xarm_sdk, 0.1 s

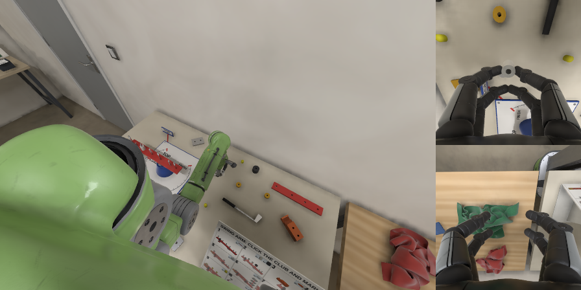R 111 -550 242, 0 0 -100, 0 100 0, 60, tips 18 -38 146, 18 38 146, -18 38 146, -18 -38 146. L 456 241 105, 1 -1 -100, -100 2 -1, 15, tips 18 15 146, 18 -16 146, -18 -6 142, -18 6 142. Base. Camera 96 37 870, 52 31 -79, 51 -86 0
right.set_servo_cartesian([111.5, -549.7, 242.4, 180.0, -0.1, 180.0])
right.set_gripper_position(401)
right.move_thumb(18.4, -37.8, 146.4)
right.move_index(18.4, 37.7, 146.2)
right.move_middle(-18.4, 37.7, 146.2)
right.move_ring(-18.4, -37.9, 146.5)
left.set_servo_cartesian([455.6, 241.5, 105.2, -179.7, -0.5, -91.2])
left.set_gripper_position(103)
left.move_thumb(18.2, 14.8, 146.2)
left.move_index(18.4, -16.4, 146.1)
left.move_middle(-18.4, -5.6, 141.9)
left.move_ring(-18.4, 5.7, 141.9)
base.move(0.0, 0.0, 0.0)

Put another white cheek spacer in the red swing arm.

right.set_servo_cartesian([111.4, -549.6, 242.5, 180.0, -0.1, 180.0])
right.set_gripper_position(404)
right.move_thumb(18.4, -37.6, 146.4)
right.move_index(18.4, 38.1, 146.2)
right.move_middle(-18.4, 38.1, 146.2)
right.move_ring(-18.4, -38.1, 146.2)
left.set_servo_cartesian([447.2, 295.8, 121.6, -180.0, 0.0, -91.2])
left.set_gripper_position(4)
left.move_thumb(18.2, -0.4, 139.8)
left.move_index(18.4, 6.0, 136.7)
left.move_middle(-18.4, 3.2, 136.9)
left.move_ring(-18.4, -4.6, 136.4)
